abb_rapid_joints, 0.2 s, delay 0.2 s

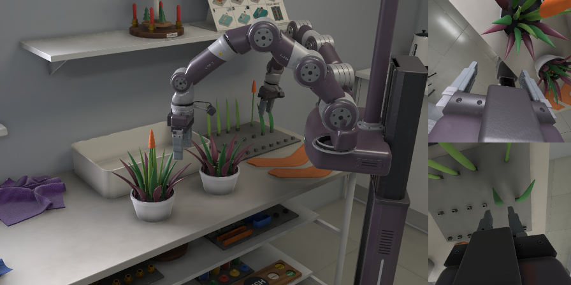R joints 58 58 8 76 9 26 -26, 353 -630 135, 16 -13 -98, -64 -77 0, 36. L joints 6 38 6 85 0 51 -6, 523 237 284, 0 0 -100, 0 -100 0, 94. Torso joints 793. Base. Camera 143 1649 922, 18 -90 -39, -98 -20 2
T_ROB_R: MoveAbsJ [58.1,58.4,8.3,76.5,9.1,26.1,-26.5], vmax, fine, tool0;
T_ROB_R: g_MoveTo 36.4;
T_ROB_L: MoveAbsJ [6.0,37.9,5.9,85.4,0.0,50.8,-6.0], vmax, fine, tool0;
T_ROB_L: g_MoveTo 94.0;
Set_torso [793.0];
Set_base [0.0,0.0,0.0];

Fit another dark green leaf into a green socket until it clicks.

T_ROB_R: MoveAbsJ [57.6,66.3,7.8,69.3,9.1,25.4,-26.0], vmax, fine, tool0;
T_ROB_L: MoveAbsJ [6.1,37.8,6.0,85.5,0.0,50.7,-6.1], vmax, fine, tool0;
Set_base [0.2,0.0,0.0];
